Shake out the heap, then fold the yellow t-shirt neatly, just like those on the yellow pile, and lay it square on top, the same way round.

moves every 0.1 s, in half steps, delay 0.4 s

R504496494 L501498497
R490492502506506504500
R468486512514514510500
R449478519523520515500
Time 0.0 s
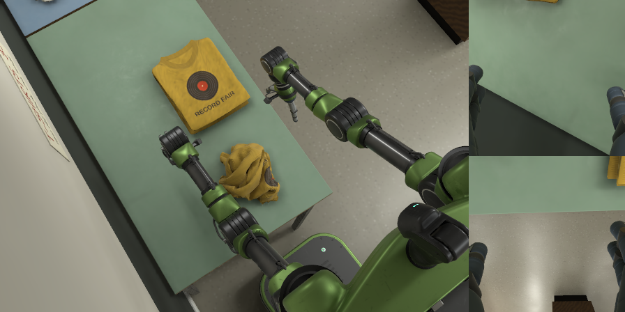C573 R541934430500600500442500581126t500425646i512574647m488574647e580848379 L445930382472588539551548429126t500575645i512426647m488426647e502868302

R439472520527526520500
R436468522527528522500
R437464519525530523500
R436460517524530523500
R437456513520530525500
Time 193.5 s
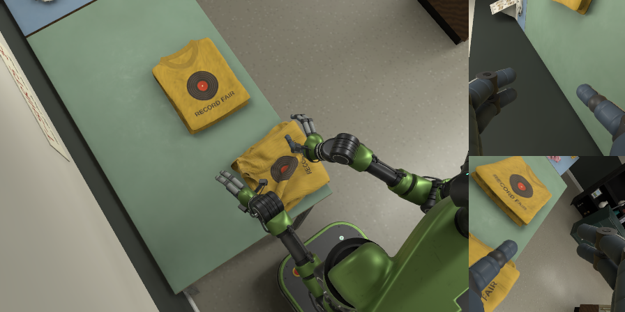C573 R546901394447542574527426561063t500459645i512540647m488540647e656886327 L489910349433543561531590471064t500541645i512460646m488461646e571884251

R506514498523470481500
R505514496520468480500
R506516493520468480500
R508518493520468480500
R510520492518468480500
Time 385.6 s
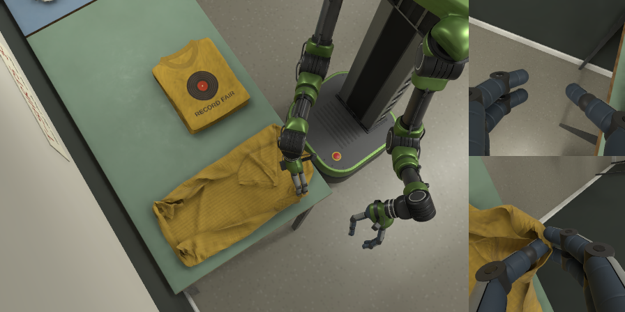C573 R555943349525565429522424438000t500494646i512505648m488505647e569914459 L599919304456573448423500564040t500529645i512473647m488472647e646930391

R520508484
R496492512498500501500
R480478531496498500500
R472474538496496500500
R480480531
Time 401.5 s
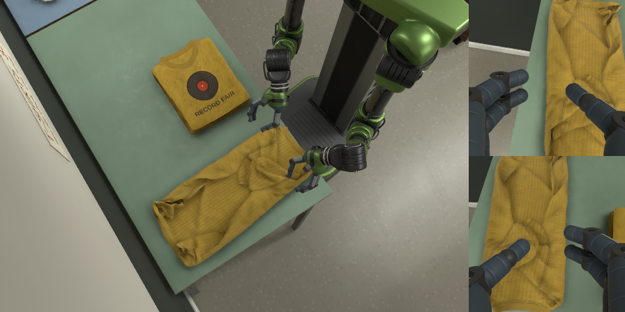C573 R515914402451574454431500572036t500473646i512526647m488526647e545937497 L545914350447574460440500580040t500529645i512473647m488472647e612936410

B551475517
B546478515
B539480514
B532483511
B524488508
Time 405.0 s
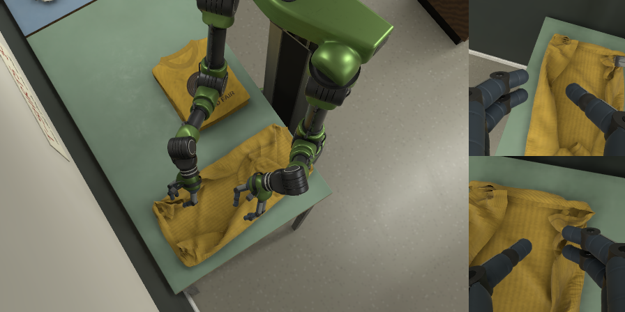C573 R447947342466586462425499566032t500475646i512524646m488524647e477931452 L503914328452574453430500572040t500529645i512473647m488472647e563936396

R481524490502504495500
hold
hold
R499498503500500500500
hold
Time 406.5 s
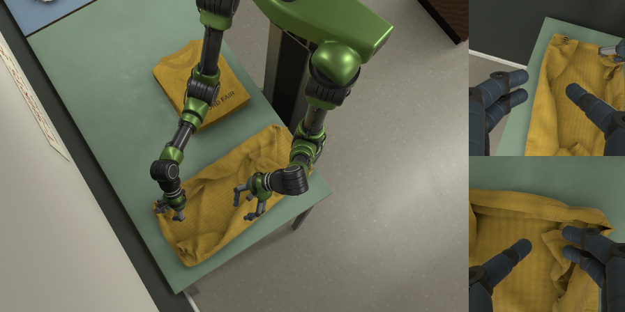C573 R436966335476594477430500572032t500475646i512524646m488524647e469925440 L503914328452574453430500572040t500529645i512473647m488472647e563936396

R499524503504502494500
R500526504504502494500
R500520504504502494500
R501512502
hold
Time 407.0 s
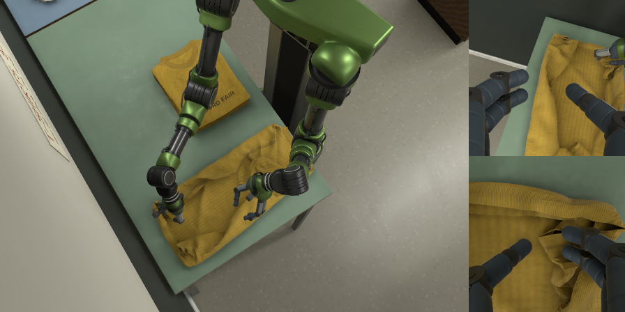C573 R436972335482597484432500573032t500475646i512524646m488524647e467922437 L503914328452574453430500572040t500529645i512473647m488472647e563936396

hold
hold
Rm500501500
Rt500505500i500495500m500496500
hold
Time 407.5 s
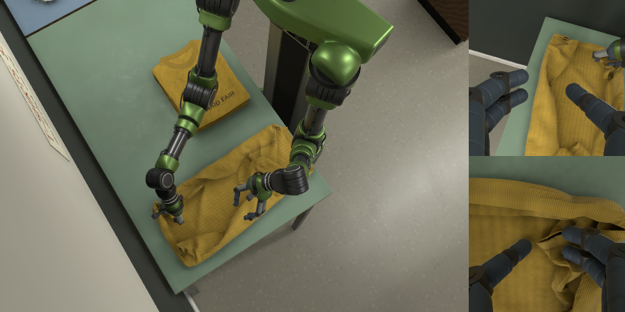C573 R436975335485598486433500574032t500475646i512524646m488524646e466921435 L503914328452574453430500572040t500529645i512473647m488472647e563936396

Rt500505500i500495500
Rt500505500i500495500m500496500
Rt500505500i500495500m500496501
Rt500505500i500495500m500496501
Rt500505500i500495500m500496501
Rt500505500i500495500m500495500
Rt500505500i500495500m500495500
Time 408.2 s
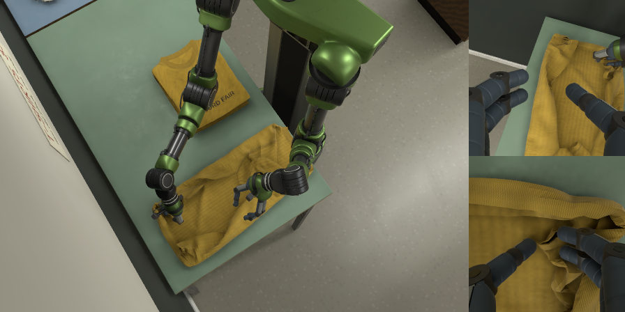C573 R436975335485598486433500574022t500481646i512519647m488520646e466921435 L503914328452574453430500572040t500529645i512473647m488472647e563936396

Rt500505500i500495500m500494500
Rt500506500i500495500m500495500
Rt500506500i500495500m500495500
Rt500506500i500495500m500495500
Rt500506500i500494500m500495500
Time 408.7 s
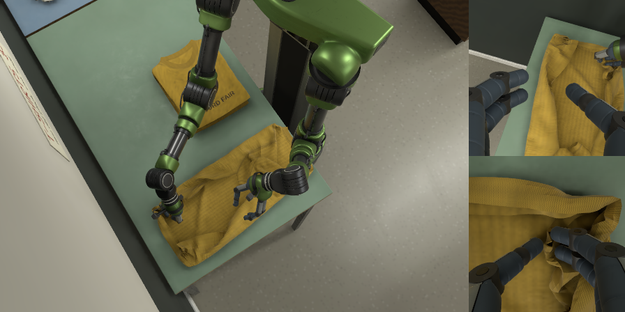C573 R436975335485598486433500574008t500488646i512512647m488515647e466921435 L503914328452574453430500572040t500529645i512473647m488472647e563936396

Ri500494499m500495500
Ri500493499m500494500
Rt500506497i500494498m500497499
Rt500516492i500487494m500490495
Rt500523486i500481490m500483492
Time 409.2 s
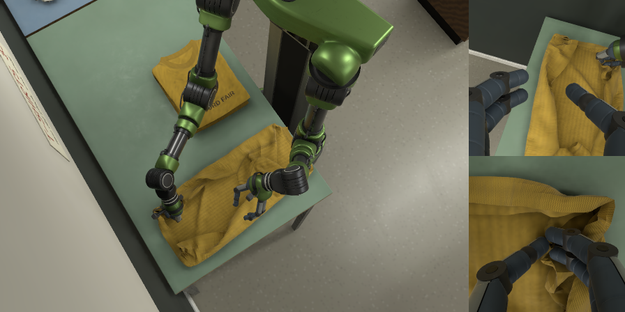C573 R436975335485598486433500574000t500495647i512507648m488509647e466921435 L503914328452574453430500572040t500529645i512473647m488472647e563936396

Rt500526483i500479488m500481490
Rt500525485m500481491
Rt500523485
Rt500523486i500481490
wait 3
R497490499495500504500
R493480494493498509500
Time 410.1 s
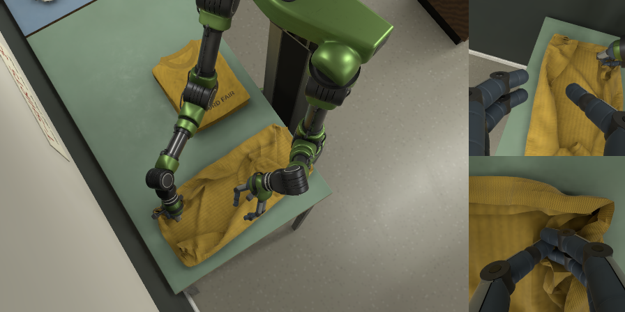C573 R436976335485598486433500574000t500499645i512502646m488507646e466921435 L503914328452574453430500572040t500529645i512473647m488472647e563936396

R492470490488498513500
R491464488488496513500
R491462488486496514500
R491462488488496513500
R491464488486498514500
R493466488488498513500
R495476493491498510500
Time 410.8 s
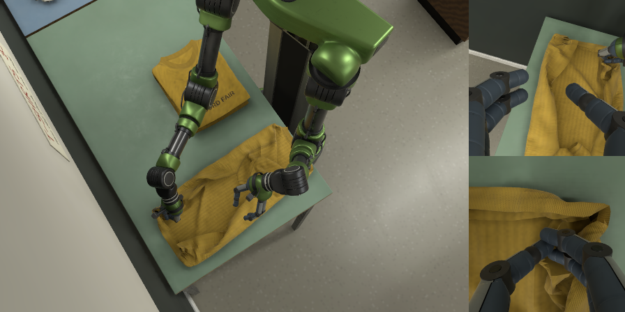C573 R435972333480596481432500573000t500499645i512502646m488507646e467922437 L503914328452574453430500572040t500529645i512473647m488472647e563936396

R497484497
hold
hold
hold
R501498502
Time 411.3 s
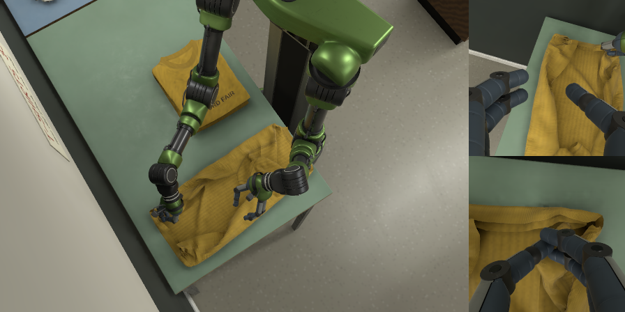C573 R433965330472592473431500572000t500499645i512502646m488507647e468923438 L503914328452574453430500572040t500529645i512473647m488472647e563936396

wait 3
R495498493497498503500
R490496485494498507500
R485496478492496507500
R482496475490496508500
R482496475490496508500
R483498477490496508500
R483502477492496507500
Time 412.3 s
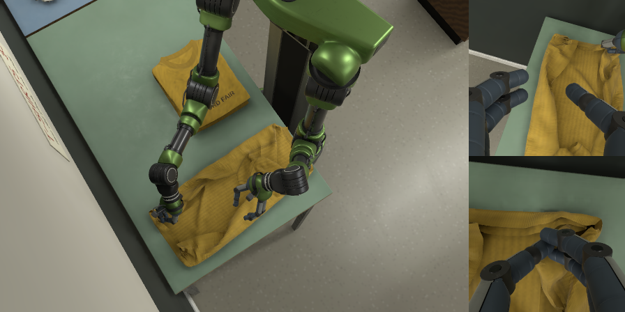C573 R432964329470591470430500571000t500499645i512502646m488507647e468923438 L503914328452574453430500572040t500529645i512473647m488472647e563936396

R481506477494496507500
R481510477496496506500
R482512479495498504500
R486508486
hold
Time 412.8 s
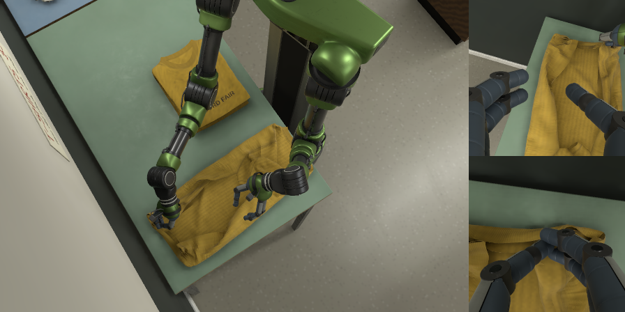C573 R429964323466587464428500569000t500499645i512502646m488507647e467921436 L503914328452574453430500572040t500529645i512473647m488472647e563936396

R497500499
hold
hold
hold
hold
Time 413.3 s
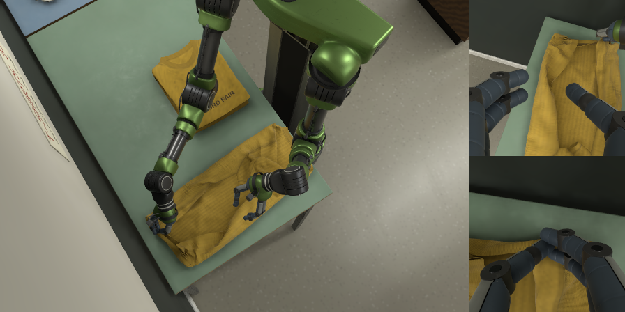C573 R425966319464585461427500568000t500499645i512502646m488507647e465919433 L503914328452574453430500572040t500529645i512473647m488472647e563936396

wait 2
R498504501
R497510497
R493514494
R493516494502500499500
R493516494
R495516493
R496518495501500497500
R497520497
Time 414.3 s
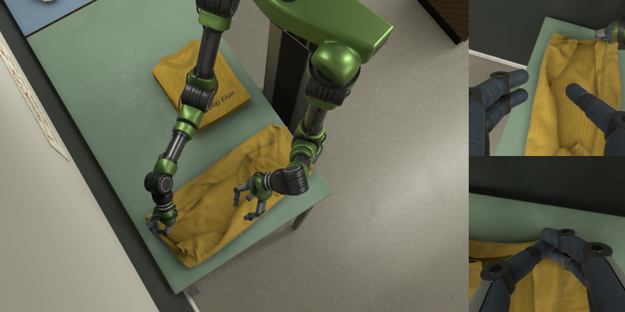C573 R425968318464585461427500568000t500499645i512502646m488507647e465918432 L503914328452574453430500572040t500529645i512473647m488472647e563936396

R497520497501498497500
R497518497
R499514498502500499500
hold
hold
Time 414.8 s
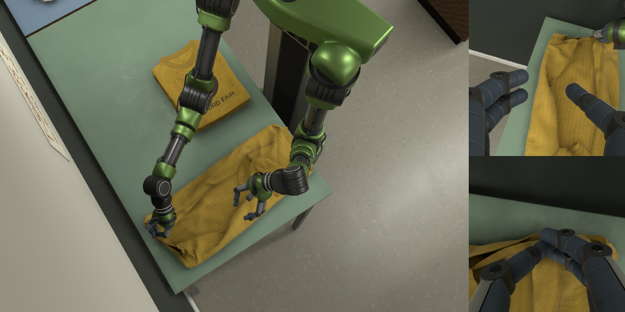C573 R424972317465586463427500568000t500499645i512502646m488507647e464916429 L503914328452574453430500572040t500529645i512473647m488472647e563936396

hold
hold
Rt500521487
Rt500513491i500490494m500488494
Rt500495498i500505499m500501498
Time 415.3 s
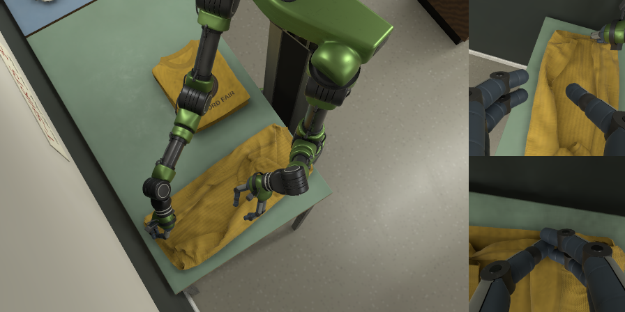C573 R424974316466587463427500568000t500499645i512502646m488507647e463914428 L503914328452574453430500572040t500529645i512473647m488472647e563936396

Rt500487500i500511500m500512500
Rt500480501i500517500m500515500
Rt500479502m500515501
Rt500488501i500510501m500512501
Rt500496501
Rt500501500
hold
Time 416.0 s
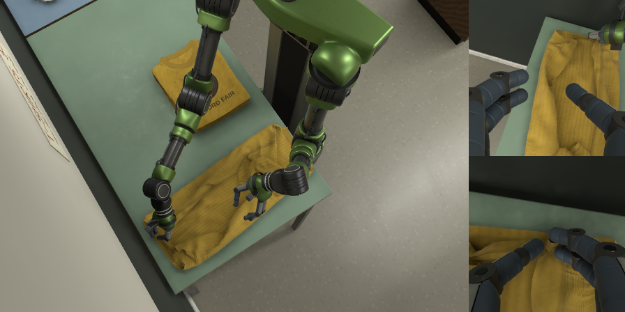C573 R424975316466587463427500568014t500484645i512514646m488517646e463914427 L503914328452574453430500572040t500529645i512473647m488472647e563936396

Ri500501500m500501500
Rm500500501
Rm500499500
Rm500498500
Rm500498500
R499492503t500493500i500507500m500506500 Lt500499500i500501500m500501500
R499482503m500507500 Lt500492498i500507499m500507499
R499472503m500507500 Lt500499500i500501500m500501500
R501466502m500502500 Lt500490497i500508498m500508498
R501462502m500499500 Lt500500501i500500501m500500501
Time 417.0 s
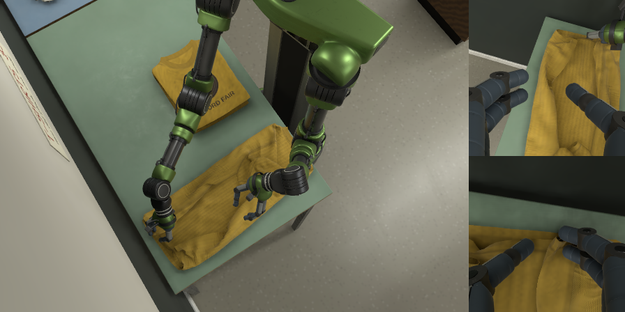C573 R424975316466587463427500568028t500478645i512521647m488524647e463914427 L503914328452574453430500572040t500529645i512473647m488472647e563936396

R501462502m500498500 Lt500496499i500504499m500504499
R502458512 L489506493502500499500t500504502i500498501m500498501
R504452533498500501500 L466524472504504499500
R504444552 L441540451507506497500
R505440564497502503500 L427550442509506497500
